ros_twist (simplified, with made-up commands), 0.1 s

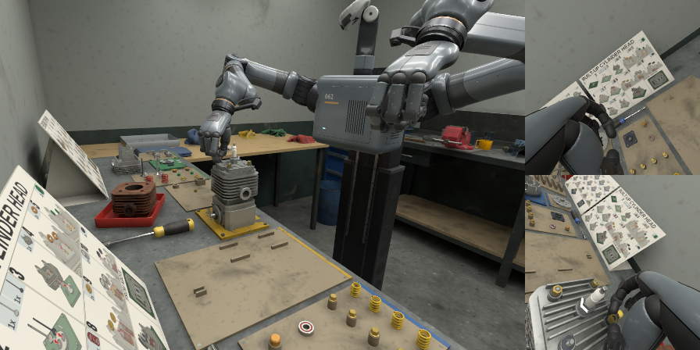R 572 -84 177, -1 -2 -100, 88 48 -2, 4, tips 16 32 107, 25 60 109, 6 45 64, -13 42 57. L 539 374 318, 0 0 -100, -100 0 0, 6, tips 17 -30 108, 25 -62 109, 6 -44 75, -13 -40 66. Base. Camera 977 583 379, -62 -73 -29, -77 64 4

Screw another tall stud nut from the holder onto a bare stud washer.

right_twist: {linear: {x: 0.000, y: 0.000, z: 0.000}, angular: {x: -0.01, y: 0.02, z: 1.48}}
right_gripper: {position: 0.007}
right_thumb: {thumb_x: 0.000, thumb_y: 0.014, thumb_z: -0.001}
right_index: {index_x: 0.001, index_y: 0.015, index_z: 0.000}
right_middle: {middle_x: 0.000, middle_y: -0.001, middle_z: 0.010}
right_ring: {ring_x: 0.000, ring_y: 0.006, ring_z: 0.014}
left_twist: {linear: {x: 0.000, y: 0.000, z: 0.000}, angular: {x: 0.00, y: 0.00, z: 0.00}}
left_gripper: {position: 0.006}
left_thumb: {thumb_x: 0.000, thumb_y: 0.000, thumb_z: 0.000}
left_index: {index_x: 0.000, index_y: 0.000, index_z: 0.000}
left_middle: {middle_x: 0.000, middle_y: 0.000, middle_z: 0.000}
left_ring: {ring_x: 0.000, ring_y: 0.000, ring_z: 0.000}
cmd_vel: {linear: {x: 0.000, y: 0.000}, angular: {z: 0.00}}
